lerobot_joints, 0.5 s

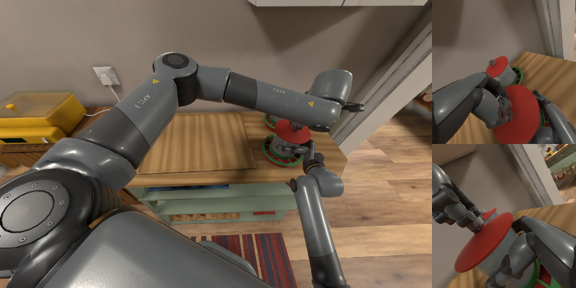R joints 2 12 -21 108 9 -28 84, 625 -74 852, 46 85 -26, 88 -48 0, 96, tips 17 -15 121, 29 108 123, 6 101 124, -17 100 122. L joints 94 30 -84 92 60 -83 98, 624 -69 940, -1 0 -100, -97 -23 1, 23, tips 17 -28 123, 25 -67 124, 6 -66 124, -13 -40 61. Torso joints 556. Base. Head 25 49. Camera 120 32 1312, 59 27 -76, 42 -91 0
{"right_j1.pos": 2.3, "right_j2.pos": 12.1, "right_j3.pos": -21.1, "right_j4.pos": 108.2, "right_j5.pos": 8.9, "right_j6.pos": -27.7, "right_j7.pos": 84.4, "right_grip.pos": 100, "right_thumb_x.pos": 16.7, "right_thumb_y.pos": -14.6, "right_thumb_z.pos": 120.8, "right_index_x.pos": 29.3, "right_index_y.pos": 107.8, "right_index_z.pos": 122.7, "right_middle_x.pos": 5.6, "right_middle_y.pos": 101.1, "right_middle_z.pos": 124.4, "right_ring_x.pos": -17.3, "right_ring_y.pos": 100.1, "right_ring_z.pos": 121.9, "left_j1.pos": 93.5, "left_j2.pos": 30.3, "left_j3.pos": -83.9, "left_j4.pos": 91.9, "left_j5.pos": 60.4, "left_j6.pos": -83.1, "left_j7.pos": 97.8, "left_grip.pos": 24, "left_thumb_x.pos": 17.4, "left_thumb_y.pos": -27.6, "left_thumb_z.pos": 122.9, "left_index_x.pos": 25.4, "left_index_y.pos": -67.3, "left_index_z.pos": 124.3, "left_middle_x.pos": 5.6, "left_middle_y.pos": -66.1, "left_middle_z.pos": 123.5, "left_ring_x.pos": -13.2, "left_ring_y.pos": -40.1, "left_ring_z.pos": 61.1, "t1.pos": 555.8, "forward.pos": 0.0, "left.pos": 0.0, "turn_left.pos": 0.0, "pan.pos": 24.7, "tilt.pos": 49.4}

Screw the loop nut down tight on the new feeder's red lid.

{"right_j1.pos": 2.2, "right_j2.pos": 12.1, "right_j3.pos": -21.2, "right_j4.pos": 107.9, "right_j5.pos": 8.9, "right_j6.pos": -27.3, "right_j7.pos": 84.3, "right_grip.pos": 91, "right_thumb_x.pos": 14.1, "right_thumb_y.pos": -1.0, "right_thumb_z.pos": 122.8, "right_index_x.pos": 29.3, "right_index_y.pos": 87.1, "right_index_z.pos": 127.6, "right_middle_x.pos": 6.6, "right_middle_y.pos": 95.4, "right_middle_z.pos": 124.8, "right_ring_x.pos": -17.3, "right_ring_y.pos": 95.5, "right_ring_z.pos": 122.6, "left_j1.pos": 86.7, "left_j2.pos": 41.6, "left_j3.pos": -76.9, "left_j4.pos": 94.8, "left_j5.pos": 76.2, "left_j6.pos": -52.8, "left_j7.pos": 31.7, "left_grip.pos": 7, "left_thumb_x.pos": 18.3, "left_thumb_y.pos": -43.6, "left_thumb_z.pos": 118.9, "left_index_x.pos": 24.4, "left_index_y.pos": -57.2, "left_index_z.pos": 122.3, "left_middle_x.pos": 5.6, "left_middle_y.pos": -59.0, "left_middle_z.pos": 121.5, "left_ring_x.pos": -13.2, "left_ring_y.pos": -40.6, "left_ring_z.pos": 58.2, "t1.pos": 555.6, "forward.pos": 0.0, "left.pos": 0.0, "turn_left.pos": 0.0, "pan.pos": 24.6, "tilt.pos": 49.4}
